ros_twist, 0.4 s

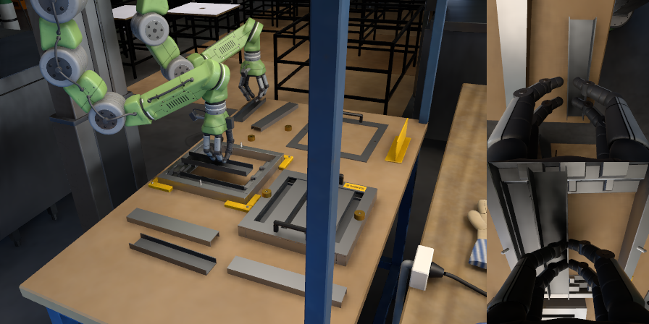R 379 -9 60, 0 -1 -100, -2 100 -1, 0, tips 18 -5 146, 18 6 146, -18 6 145, -18 -6 145. L 254 459 61, 0 0 -100, -100 -3 0, 13, tips 18 15 146, 18 -15 146, -18 -15 146, -18 14 146. Base. Camera 1030 -998 709, -44 75 -49, 88 47 -5

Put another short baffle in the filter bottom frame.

right_twist: {linear: {x: 0.000, y: 0.000, z: -0.006}, angular: {x: 0.00, y: 0.00, z: 0.00}}
right_gripper: {position: 0.000}
right_thumb: {thumb_x: 0.000, thumb_y: 0.000, thumb_z: 0.000}
right_index: {index_x: 0.000, index_y: 0.000, index_z: 0.000}
right_middle: {middle_x: 0.000, middle_y: 0.000, middle_z: 0.000}
right_ring: {ring_x: 0.000, ring_y: 0.000, ring_z: 0.000}
left_twist: {linear: {x: 0.000, y: 0.000, z: 0.000}, angular: {x: 0.00, y: 0.00, z: 0.00}}
left_gripper: {position: 0.013}
left_thumb: {thumb_x: 0.000, thumb_y: 0.000, thumb_z: 0.000}
left_index: {index_x: 0.000, index_y: 0.000, index_z: 0.000}
left_middle: {middle_x: 0.000, middle_y: 0.000, middle_z: 0.000}
left_ring: {ring_x: 0.000, ring_y: 0.000, ring_z: 0.000}
cmd_vel: {linear: {x: 0.000, y: 0.000}, angular: {z: 0.000}}
